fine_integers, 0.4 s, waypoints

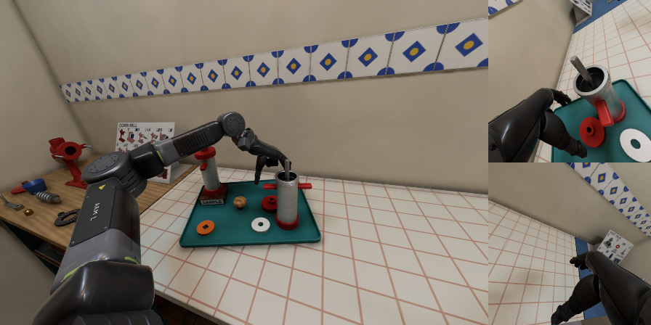R 526 -219 1141, 0 0 -100, 100 0 0, 96, tips 15 -12 123, 21 106 124, 4 106 125, -13 107 122, -28 104 102. L 526 394 977, 2 -2 -100, -83 56 -3, 90, tips 15 6 125, 24 -99 126, 7 -99 126, -10 -40 66, -21 -39 60. Head 47 21. Camera 137 69 1302, 58 68 -46, 72 -69 -11
52642,-21851,114091,-22190,-22215,61,9600,1494,-1202,12307,2111,10564,12424,395,10632,12533,-1254,10667,12163,-2815,10435,10223,52621,39414,97723,-14738,27610,-436,9044,1487,603,12482,2359,-9935,12563,651,-9947,12556,-1017,-4025,6613,-2100,-3871,5982,8130,3691

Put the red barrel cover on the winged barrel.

52753,-21905,114001,-22182,-22205,68,9600,1492,-1200,12307,2112,10562,12425,393,10631,12533,-1256,10666,12164,-2815,10434,10224,52411,39735,89818,-18805,25179,-18,9009,1495,593,12486,2354,-9929,12566,649,-9970,12554,-1024,-4043,6538,-2066,-3863,5991,8126,3691
